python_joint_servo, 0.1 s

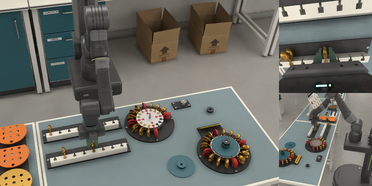R joints 5 48 86 0 46 -6, 566 -108 23, 0 0 -100, -2 100 0, 21. Torso joints 484. Base. Camera 1700 -256 1313, -72 23 -65, 27 96 3
arm.servo_j([0.082, 0.834, 1.498, -0.005, 0.806, -0.096])
arm.gripper.move(0.021)
torso.move(0.484)
base.move(0.000, 0.000, 0.000)

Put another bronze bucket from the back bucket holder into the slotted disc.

arm.servo_j([0.080, 0.836, 1.495, -0.005, 0.807, -0.095])
arm.gripper.move(0.000)
